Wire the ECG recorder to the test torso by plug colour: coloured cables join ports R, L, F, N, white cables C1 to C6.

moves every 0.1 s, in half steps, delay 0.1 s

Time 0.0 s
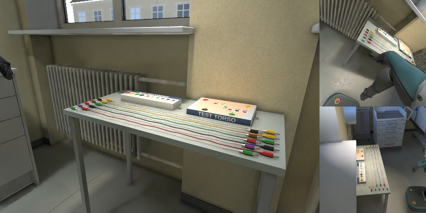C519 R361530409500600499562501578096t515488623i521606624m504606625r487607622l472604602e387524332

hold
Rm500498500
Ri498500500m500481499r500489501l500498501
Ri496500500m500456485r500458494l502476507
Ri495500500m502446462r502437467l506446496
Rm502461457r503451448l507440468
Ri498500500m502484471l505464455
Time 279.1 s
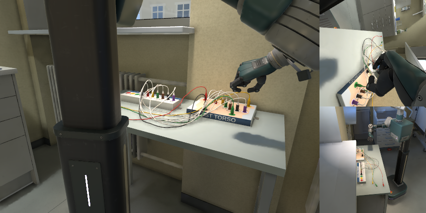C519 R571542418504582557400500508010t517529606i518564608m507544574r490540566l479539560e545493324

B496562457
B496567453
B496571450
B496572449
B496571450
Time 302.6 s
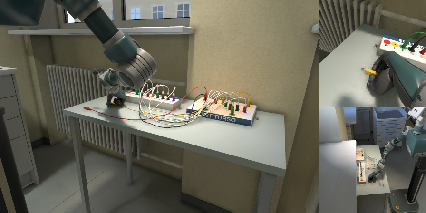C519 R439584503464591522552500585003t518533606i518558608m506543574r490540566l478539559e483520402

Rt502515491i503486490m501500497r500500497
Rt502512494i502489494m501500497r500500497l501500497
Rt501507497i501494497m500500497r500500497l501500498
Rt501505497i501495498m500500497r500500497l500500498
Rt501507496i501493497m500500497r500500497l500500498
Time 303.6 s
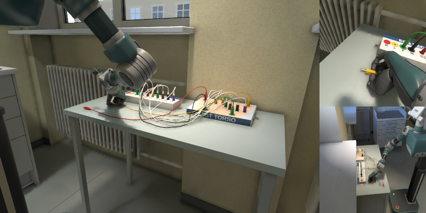C519 R438584503464591522552500585000t518535605i522557607m507543564r490541557l478541552e483520402

R498494499l500501499
R501482498498498496500m500501499r500501499
R506470499499496492500t501511494i502489494m500501499r499501499l500501499
R508458503495494484500t501506497i501493497m500501498
R512452504489490472500t501505497i501495497m500501499r500501499
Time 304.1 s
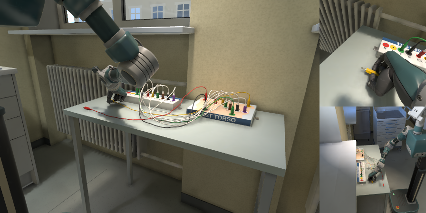C519 R440579503468593520550499586001t518535605i518557607m507545562r490542556l478542551e485518403

R516446512484482458500i502494496e522464560
R517446518480478444500t500505498i501494497e516458578
R517448521476474436500t500506497i501493496
R516450522475474433500t500508496i501491495
R519456522477472432500t501510494i502489493
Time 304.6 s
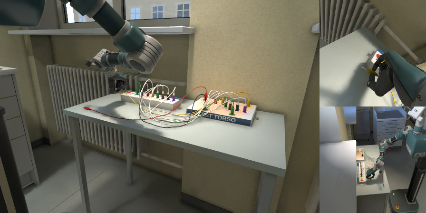C519 R446566507512599500532496595002t518535605i518557607m507546562r490543555l478542550e487509421

R520460523481472430500t501510495i502490494
R525468527485472428500t501508496i502492495e481462571
R528478529489472429500t500505498i501495497e480466563
R530486533495472431500e480472550
R533494533499470432500e481478538
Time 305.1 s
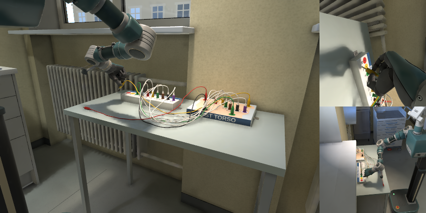C519 R455558514567575499505497600002t518535605i519557607m507546562r490543555l478542550e482501437

R533500533500472437500t500508497i501492497
R534508531500474444500
R529512527500480460500
R524516521501486473500i502491495
R516514515501490483500
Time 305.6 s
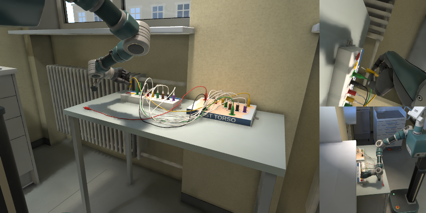C519 R465559522590541514485500599001t518535606i518557608m507546562r490543555l478542550e479498442

R510512510
R506508505
hold
hold
hold
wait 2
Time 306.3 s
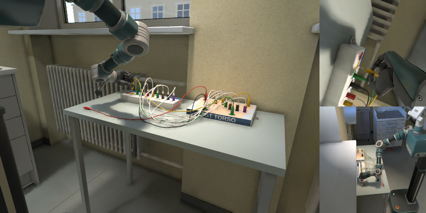C519 R467561523591537516482500598001t518535606i519557608m507546562r490543555l478542550e478499442

R496502499500500493500
R494506501499500484500
R493508502501500478500
R493508502501500478500
R496510499501500486500
R496510499
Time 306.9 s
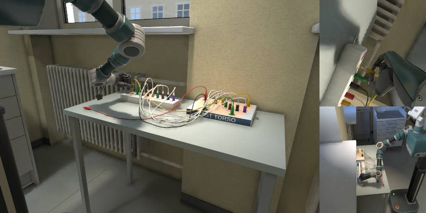C519 R466562524596525517482502598001t518535606i519557608m507546562r490543555l478542550e473502444

R498510499
R496510499
R496508499
R494506498
hold
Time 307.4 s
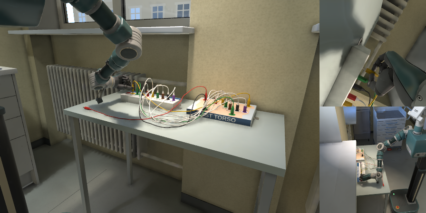C519 R466564524596524517482502598001t518535606i519557608m507546562r490543555l478542550e471503444

Rt501509495i501491494m500499501
Rt502511494i502489493
Rt502513493i503487492
Rt502515492i503485490
Rt502516491i503484489
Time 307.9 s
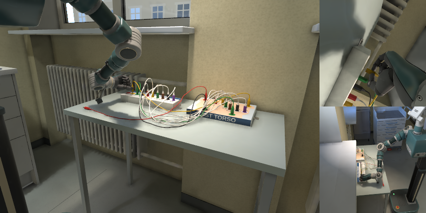C519 R466565523596524517482502598001t517535606i518557608m507545563r490543555l478542550e471503444

R497500500t503518489i504482487
R497502500t504523485i505479483r500500501
R497504500t504524484i505478482e496496505
R497508498t504525484i506477482
R497512498499500502500
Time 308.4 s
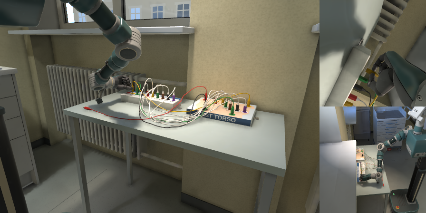C519 R466565523596523517482502598000t518535606i519557608m507545563r490543556l478542550e471503445

R496516495
R499516494
R499518492
R497522490
R497526490i506476480
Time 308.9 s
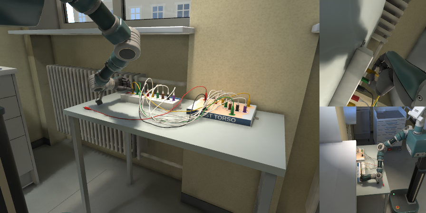C519 R465567523596524517482502598000t517536606i518557609m507545563r490543556l478542550e470504444

R498528489
R497522488
hold
hold
R498500499500500500500
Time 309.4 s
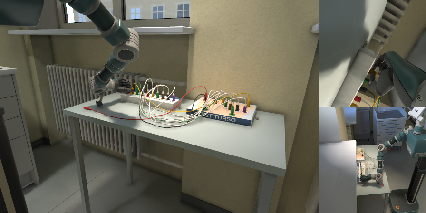C519 R465568523596524517482501598000t516537606i518558609m507545563r490543556l478542550e469505444

hold
R498500499
hold
R498498499500500500500
hold
hold
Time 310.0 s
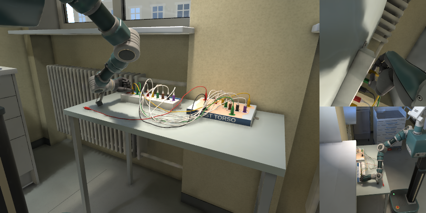C519 R466568523595525517482501598000t517537606i518557609m507545563r490543556l478542550e470504444

hold
hold
R498510493498500499500t502513492i503486491
R497518488t499500500i500499500
Rt500499500i500501500
R498512493t501498500i500501499
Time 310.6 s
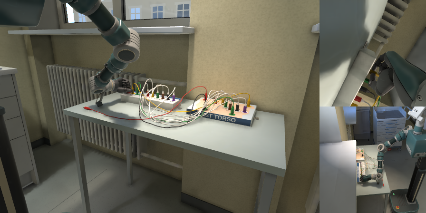C519 R465570522595524517482502598001t516537606i518561611m507545563r490543556l478542550e469505443

R501498498t501496500i501500498
R500494500t500496500i500501499
R497490500501500498500t500494501i499505498m500499504r500498503l501498503
R493488502t500496500i499505498m500498507r500497504l500499503
R484488501t501498500i500503499m500499507r500498506l501498505
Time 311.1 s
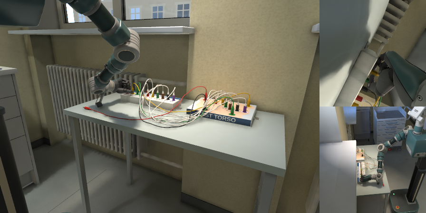C519 R465569522596524517482502598009t517530607i517565608m507543567r490541559l478541553e469505443

R474486498502500501500t501499500i500499500m500500506l500499503
R459476494503502510500m500501504
R448464488504506518500m500501503r500500502l500500502
R441456482506510532500r500500502
R435458473508514546500r500500502e514496495
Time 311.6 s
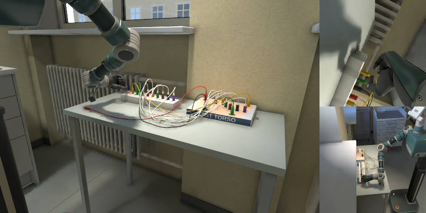C519 R455562520593535515486497599010t517529607i518565608m507544574r490540564l478540557e470504444

R436468461511518558500r500500502l500500502e518504483
R436480451513522568500e520518470
R440498444513524575500e521532453
R440510440513524578500l501499501e520538440
R443518436513524578500e520542427
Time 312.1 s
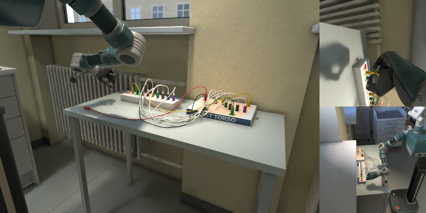C519 R438560508559580507510484598010t517529607i518565608m507544574r490540566l478539559e475509435

R444520435513524578500e519544419
R445520433515524577500e520542412
R445522433515524577500e517538405
R447526437514522574500e514534403
R449532441512520570500e508530403
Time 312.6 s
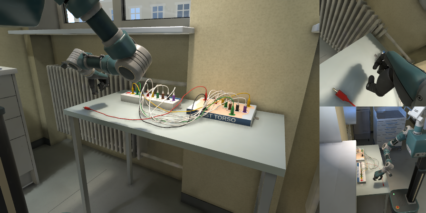C519 R423567492499599513540489591010t518529607i518565608m507544574r490540566l479539560e479519412

R456538449509516557500e503524414
R462544458509514544500e496520429
R472544471505510529500
R479540479504506518500
R487528487503502510500
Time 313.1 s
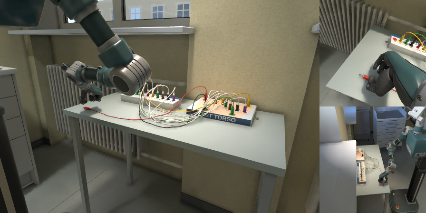C519 R413576483466592521552499585010t518529607i518565608m507544574r490540566l479539560e478524397

R492520491
R495510496500500503500
hold
hold
hold
R500508500
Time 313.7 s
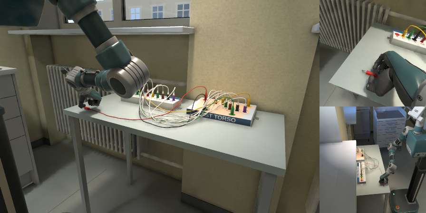C519 R412579482464591522552500585010t518529607i518565608m507544574r490540566l479539560e477525395

R502516501
R500520500
R500518500
R500516500
R499512502
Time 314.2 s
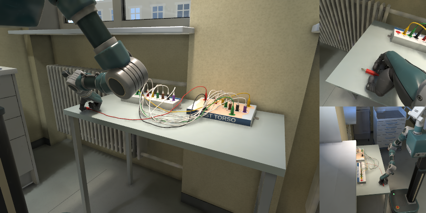C519 R413583482464591522552500585010t518529607i518565608m507544574r490540566l479539560e476526394

hold
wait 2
Rt500505500i501495500
hold
Ri501495500
Ri500495500
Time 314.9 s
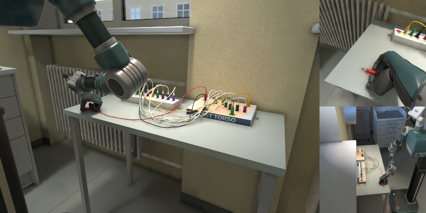C519 R413584483464591522552500585004t518533606i518560608m507544574r490540566l479539560e476526394

Rt500498500i500499500
Rt500504497i501494496m500500499r500500499l500501499
Rt501512493i502488492m500500497r500500497l500500497
R497500498t502514492i503487492l501500497
Rt501509496i502492496m500500497r500500497l501500497
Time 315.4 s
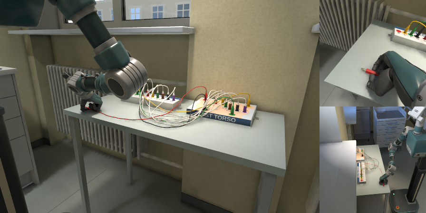C519 R413584483464591522552500585001t518534605i519557606m507544572r490540564l479539558e476526394

Rt500506497i501494498m500500497r500500497l501501497
Rt500505497i501495498m500500497r500500497
Rt501506497i501494497m500500497r500500497l500500498
Rt501508496i502492496m500500497r500500497l500500498
Rt501510495i502490495m500500497l500500498
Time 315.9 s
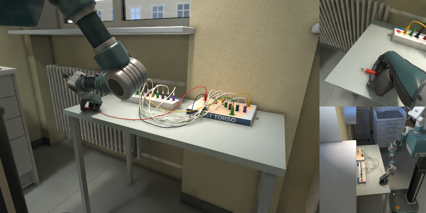C519 R413584482464591522552500585001t518535605i519557607m507544568r491540560l479540554e476526394

Rt501512493i502489493m500500497r499501498l500501498
Rt501514492i501487492
R497498500t502515491i501485491m500501498l500501499
R500494500r500501499l500501499
R503484500500498497500
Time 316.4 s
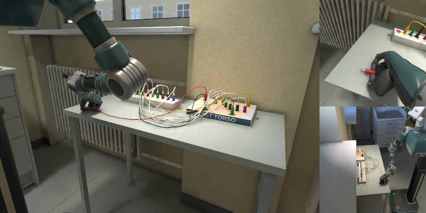C519 R413584482464591522552500585001t517535605i521557607m507544563r490541557l479541551e476526394

R506470502499498492500t502511494i502489494r500501499e516488512
R513458510495494484500t501507496i501493496m500500499r500501499l500501499
R521450519489488472500t501505497i501495497
R530446530484482458500i501494496r500502499
R534446541480478444500l500500501
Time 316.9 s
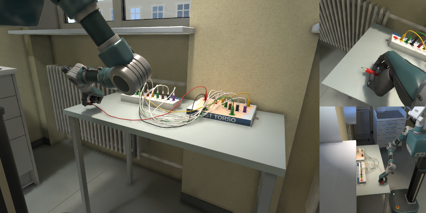C519 R417575484476596515547498588001t519535605i518557607m507545562r490542556l478542550e480522403

R538448546477476435500t500509496i502491496m500500501e498464609
R540450550477474432500t500511495i502489495e492456612
R543454553477472432500t500510495i502490495e490452606
R548460556479472431500t500508497i501491496e486452595
R553470563485472428500e486450585
